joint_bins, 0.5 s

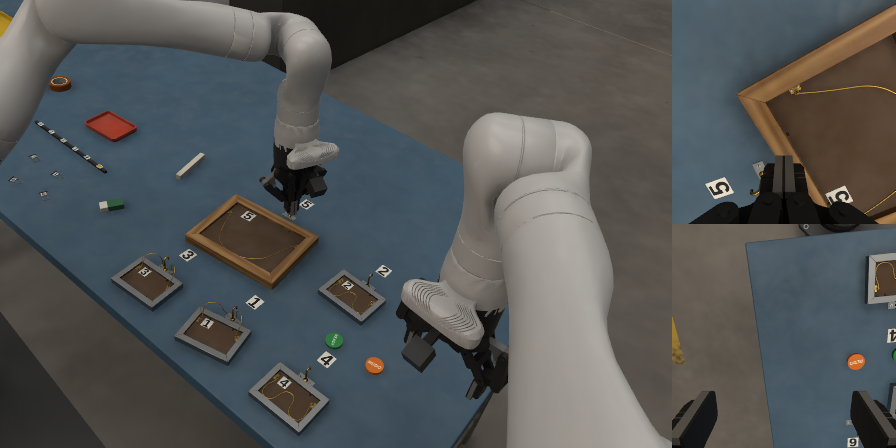R joints -44 34 -83 88 33 88 141, 456 -295 210, 0 0 -100, 0 100 0, 85. L joints 11 45 -15 62 11 74 82, 624 141 82, 0 0 -100, -96 29 0, 0. Camera 22 -445 807, 58 46 -67, 69 -72 11

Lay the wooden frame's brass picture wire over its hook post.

128 128 128 128 128 128 128 255 139 110 143 158 115 115 56 21
